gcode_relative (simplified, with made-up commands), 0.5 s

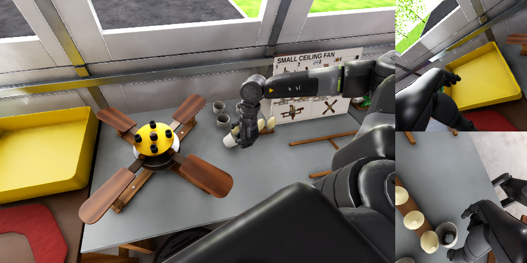R 340 -368 83, 41 18 -90, -91 -3 -42, 48, tips 15 4 124, 15 90 126, 6 44 74, -10 40 66, -21 39 60. L 446 351 325, 0 0 -100, -100 0 0, 96, tips 15 12 123, 21 -106 124, 4 -106 125, -13 -107 122, -28 -104 102. Base. Head -28 52. Camera 60 -35 641, 54 -29 -79, -47 -88 0

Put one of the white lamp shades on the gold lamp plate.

T1 G91 G1 X7.8 Y-13.5 Z0.5 A5.1 B-11.6 C25.7 S48.4
T2 G91 G1 X-0.7 Y-0.6 Z0.5
